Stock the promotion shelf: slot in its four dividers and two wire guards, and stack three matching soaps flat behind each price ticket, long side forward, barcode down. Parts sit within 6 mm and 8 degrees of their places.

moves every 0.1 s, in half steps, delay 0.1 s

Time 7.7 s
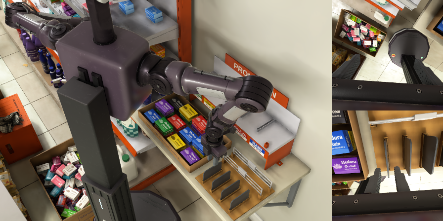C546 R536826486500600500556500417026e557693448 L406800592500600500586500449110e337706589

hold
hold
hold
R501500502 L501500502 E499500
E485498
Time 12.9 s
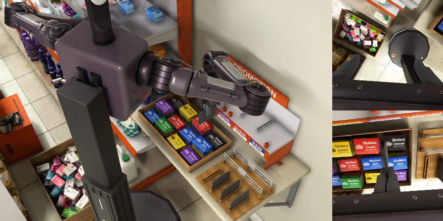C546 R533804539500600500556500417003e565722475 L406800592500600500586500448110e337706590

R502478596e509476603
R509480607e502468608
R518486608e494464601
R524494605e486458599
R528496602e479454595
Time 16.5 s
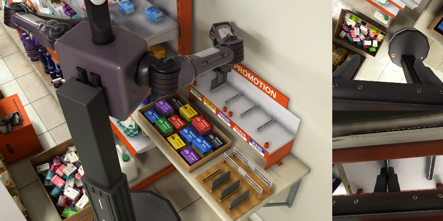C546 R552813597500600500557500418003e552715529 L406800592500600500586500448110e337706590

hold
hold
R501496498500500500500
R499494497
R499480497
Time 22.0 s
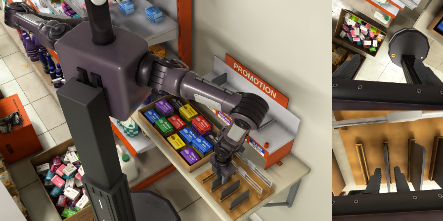C546 R544843474500600500557500418022e554706442 L406800592500600500586500448110e338706590

hold
hold
R498496499
R498480499
R500458500
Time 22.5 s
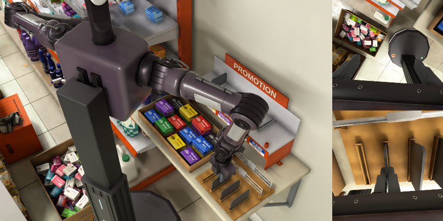C546 R544842474500600500557500418003e553704440 L406800592500600500586500448110e338706590

R498436499
R497420501
R498412515
R499412534
R500430560
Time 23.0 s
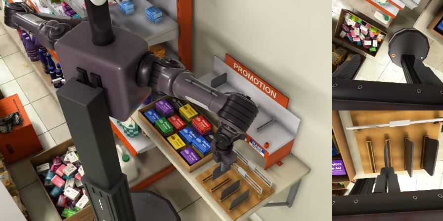C546 R544820478500600500557500418003e541693429 L406800591500600500586500448110e338706590

R502452584
R502464599
R502470599
R501470598
R499470597
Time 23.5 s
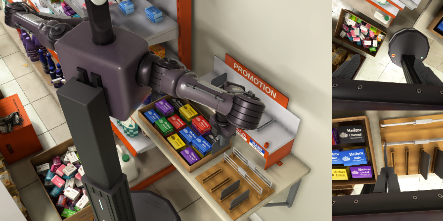C546 R545810504500600500557500418003e553703440 L407800592500600500586500448110e338706590

R497470596
R499470597
R505472598
R510476598
R515482597e525518596
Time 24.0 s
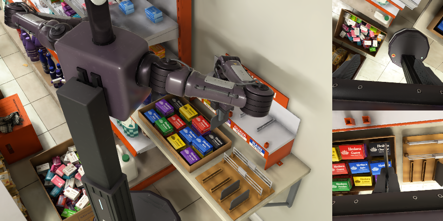C546 R546802531500600500557500418003e564712464 L406800592500600500586500448110e337706590

R522488596e518512596
R529494596e512504595
R533498594e506494592
R537498591e501484589
R536498588e495486588
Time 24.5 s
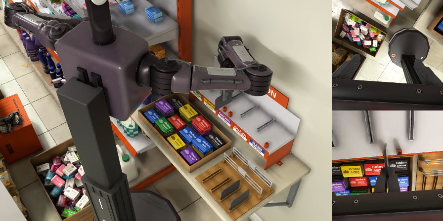C546 R555801558499600499557500418003e567712489 L406800592500600500586500448110e337706590

R529498573
R519500551
R509500524
R502498504
hold
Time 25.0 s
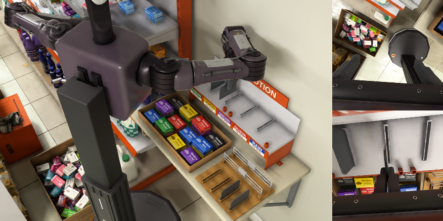C546 R560801571500600500557500418003e565711500 L406800592500600500586500448110e337706589

R500498496
hold
hold
hold
R499500497
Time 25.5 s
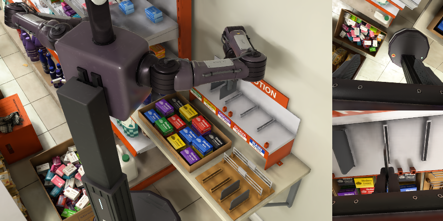C546 R560801571500600500557500418003e565711500 L406800592500600500586500448110e337706590

hold
hold
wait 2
R517504510
R533512519
R535518520
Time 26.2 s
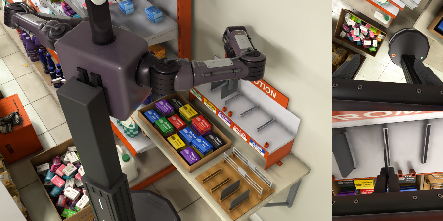C546 R564802573500600500557500418003e565712503 L406800592500600500586500448110e337706589

R528522516
R515522506
R504522500
R499520497
R498522496
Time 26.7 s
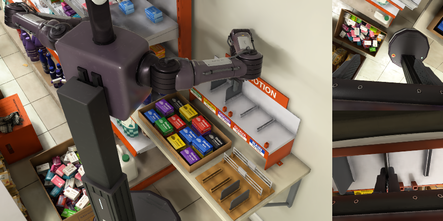C546 R568809575500600500557500418003e564715506 L406800592500600500586500448110e337706589

R499526497
R499526497
R499518497
R499510497
hold
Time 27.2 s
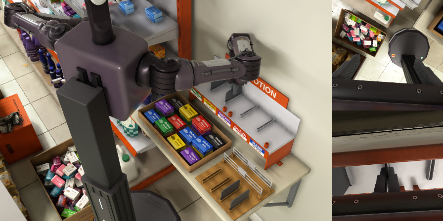C546 R568813575500600500557500418003e563717507 L406800591500600500586500448110e337706590

hold
R499508497500500500523
hold
hold
hold
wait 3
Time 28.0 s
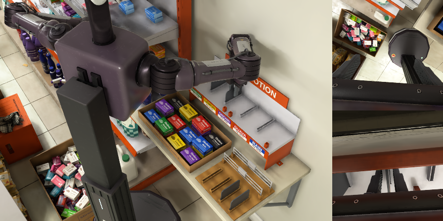C546 R568814576500600499557500418026e563717507 L406800592500600500586500448110e337706590

hold
R499482497
R499456497
R498436487
R497428470e512462463
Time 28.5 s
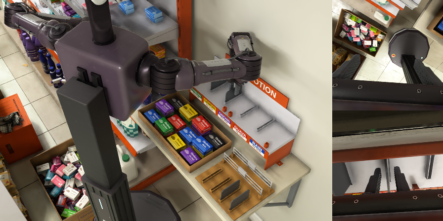C546 R568808575500600500557500418026e564714504 L406800592500600500586500448110e337706589

R492444442e514456444
R487474411500500500500e514472420
R485496391e510490404
R485502387
R486502390
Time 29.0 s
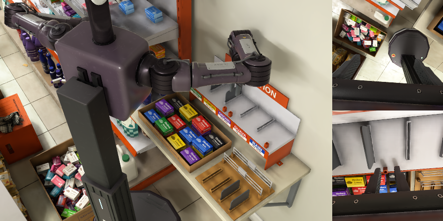C546 R565799554500600500557500418026e567707481 L406800591500600500586500448110e337706589

R487502392
R485504394
R483510395
R484522396
R486532397
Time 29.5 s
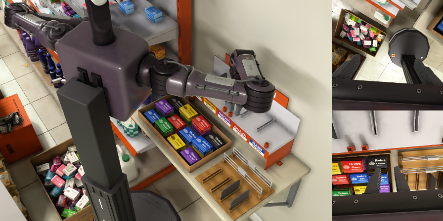C546 R561801524500600500557500418026e560707452 L406800592500600500586500448110e337706590

R485540399
R486542401
R486542401
R486542401
R486544401
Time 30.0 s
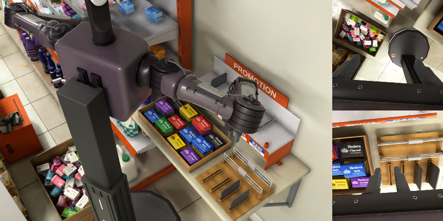C546 R557812497500600500557500418026e547703433 L406800591500600500586500448110e337706590

R486544401e454482457
R486542401e455482462
R488542402e460482470
R489538412
R489528431
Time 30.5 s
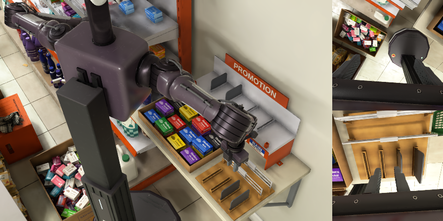C546 R554825469500600500557500418026e535698423 L406800591500600500586500448110e337706590

R493516457
R497506482
hold
hold
hold
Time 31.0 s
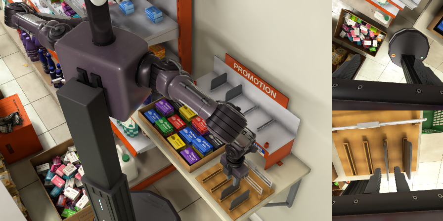C546 R553828462500600500557500418026e534697423 L406800592500600500586500448110e338706590

hold
hold
R496498500
hold
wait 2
R498518499
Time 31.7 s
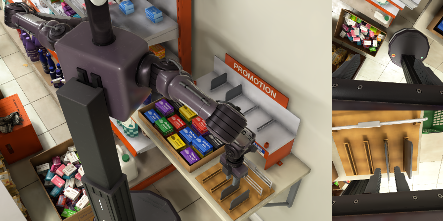C546 R553828462500600500557500418026e534697423 L406800592500600500586500448110e338706590

R497538498e538516527
R498550499e553514540
R498552499e559518550
R500546500e555518553
R497536501e540516542
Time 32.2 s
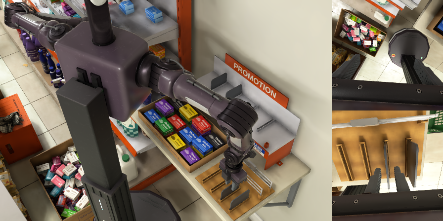C546 R553840462500600500557500418026e548701434 L406800592500600500586500448110e338706590

R496520500
hold
hold
hold
R500498500500500500474
